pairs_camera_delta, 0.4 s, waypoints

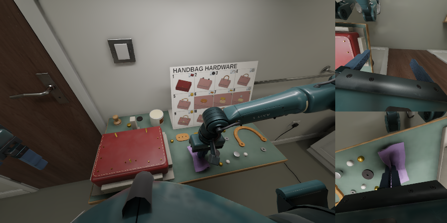R 139 178 483, 1 74 68, -99 11 -11, 4. L -392 138 305, -1 73 68, -100 0 -2, 110. Base. Head -10 43. Camera 482, 0 -73 -68

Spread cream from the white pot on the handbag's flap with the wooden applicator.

R: position x=+1 y=+0 z=+0 rotation rx=-0.1 ry=+0.1 rz=-0.1 grip=+31 | L: position x=+0 y=-1 z=+0 rotation rx=+0.0 ry=-0.3 rz=-0.7 | base forward=+0 left=+0 turn_left=+0.0
